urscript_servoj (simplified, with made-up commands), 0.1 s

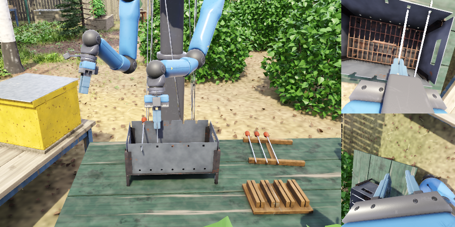R joints 25 2 127 0 -106 -140, 449 -388 278, 35 -16 -92, -86 -45 -25, 40. L joints -34 27 73 -12 -84 36, 585 -71 177, 34 2 -94, 4 -100 -1, 3. Torso joints 769. Base. Camera 1644 -37 687, -92 2 -40, 2 100 1
right: servoj([0.4359, 0.0360, 2.2182, -0.0004, -1.8538, -2.4460])
right: rq_move(146)
left: servoj([-0.5950, 0.4785, 1.2706, -0.2094, -1.4730, 0.6250])
left: rq_move(247)
set_torso([0.769])
set_base([0.000, 0.000, 0.0000])

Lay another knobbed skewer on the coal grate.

left: servoj([-0.5879, 0.4919, 1.2257, -0.2081, -1.4385, 0.6301])
left: rq_move(255)
